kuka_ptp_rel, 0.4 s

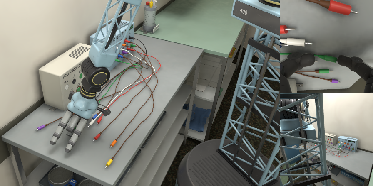R joints 7 73 -5 85 -9 4 -43, 828 -174 10, 29 -14 -95, 71 69 11, 45, tips 0 -36 158, 30 125 157, 0 33 160, -30 124 157. Torso joints 756. Base. Camera 1052 678 790, -42 -70 -57, -87 49 4

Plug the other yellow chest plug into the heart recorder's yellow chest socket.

PTP_REL {A1 0.00, A2 -0.34, A3 0.03, A4 0.17, A5 -0.03, A6 0.17, A7 -0.01}
GRIP(44.2)
